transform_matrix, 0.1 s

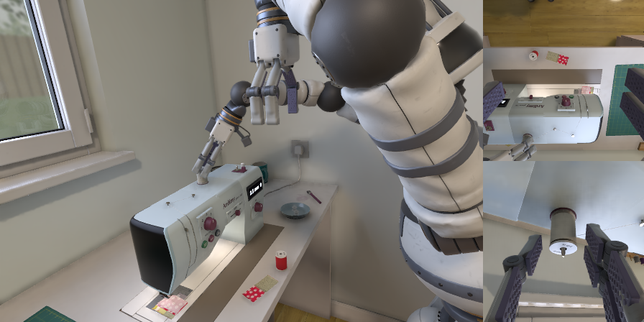R 581 63 268, 50 26 -83, -45 89 1, 48. L 286 192 422, 0 0 -100, 0 100 0, 120. Camera 100 650 489, 49 -82 -28, -87 -49 -9
right matrix: -0.737 -0.455 0.501 0.581 -0.372 0.891 0.262 0.063 -0.565 0.007 -0.825 0.268; gripper: 0.048
left matrix: -1.000 0.000 0.001 0.286 0.000 1.000 0.000 0.192 -0.001 0.000 -1.000 0.422; gripper: 0.120

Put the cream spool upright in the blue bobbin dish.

right matrix: -0.732 -0.455 0.507 0.585 -0.372 0.890 0.263 0.066 -0.571 0.004 -0.821 0.260
left matrix: -1.000 0.000 0.001 0.285 0.000 1.000 -0.001 0.192 -0.001 -0.001 -1.000 0.422
